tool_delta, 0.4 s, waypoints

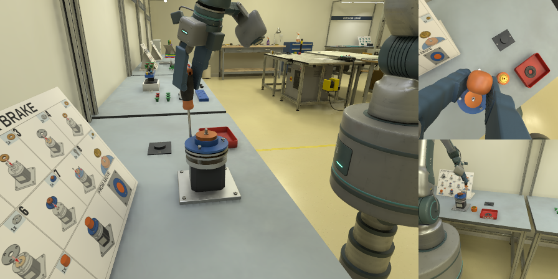R -42 113 633, -26 93 25, 66 -2 75, 31. Base. Camera 376, 0 38 92, 100 0 0

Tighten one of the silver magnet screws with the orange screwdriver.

R509498484503455495490 B500500500
